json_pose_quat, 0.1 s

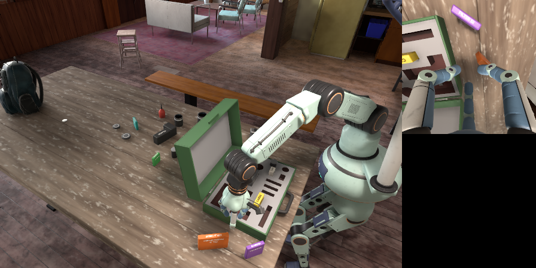R 434 472 137, 0 0 -100, 83 55 0, 36, tips 0 -26 147, 23 13 146, -23 13 146. Base. Camera 419 1040 921, 18 -78 -60, -97 -24 1
{"arm": {"position": [0.434, 0.472, 0.137], "rotation": [0.001, -0.473, -0.881, 0.001], "gripper": 0.036, "thumb": [0.000, -0.026, 0.147], "index": [0.023, 0.013, 0.146], "middle": [-0.023, 0.013, 0.146]}, "base": [0.000, 0.000, 0.000]}

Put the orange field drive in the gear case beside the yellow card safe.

{"arm": {"position": [0.447, 0.497, 0.123], "rotation": [-0.001, -0.544, -0.839, -0.005]}}
